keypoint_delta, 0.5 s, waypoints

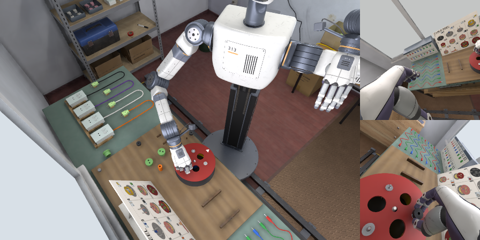R -45 1072 495, 0 100 0, 44 0 -90, 18, tips 15 30 124, 24 63 125, 6 64 125, -9 40 61, -21 40 55. L 422 609 523, 0 100 0, 46 0 89, 96, tips 15 12 123, 21 -106 124, 4 -106 125, -13 -107 122, -28 -104 102. Base. Camera 1177, -5 81 58, 100 7 0

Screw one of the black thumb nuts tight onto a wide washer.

R500499499506500514493501487t500495500i499506500m500506500r500500501l500499501 L500500500 B500500500
